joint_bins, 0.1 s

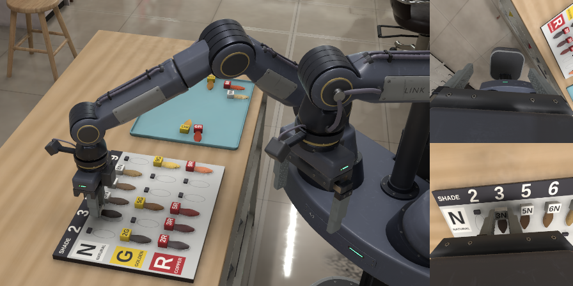R joints -8 54 -41 64 14 64 25, 591 -340 881, 0 0 -100, -73 -68 0, 23. L joints -32 19 -5 78 -16 92 28, 432 109 1153, 0 0 -100, 0 -100 0, 110. Torso joints 493. Camera 952 540 1748, -49 -63 -59, -80 59 3

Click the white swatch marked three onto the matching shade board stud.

128 129 128 129 128 126 128 0 128 128 128 128 128 128 128 255 128
